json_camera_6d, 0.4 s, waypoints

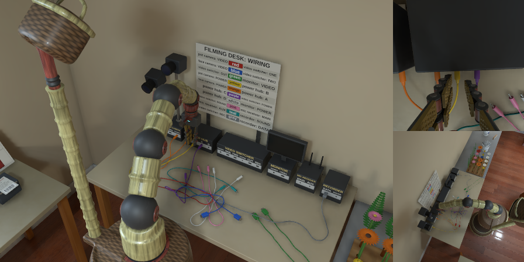R -24 53 2067, 1 78 63, 86 32 -41, 24. Base. Camera 2271, -1 -78 -63
{"arm": {"position": [-0.024, 0.053, 2.067], "rotation": [0.517, -0.541, 0.664, 0.856, 0.316, -0.409], "gripper": 0.024}, "base": [0.000, 0.000, 0.000]}

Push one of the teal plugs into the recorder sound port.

{"arm": {"position": [0.041, 0.113, 1.932], "rotation": [0.646, -0.482, 0.592, 0.763, 0.395, -0.511], "gripper": 0.024}, "base": [0.000, 0.000, 0.000]}
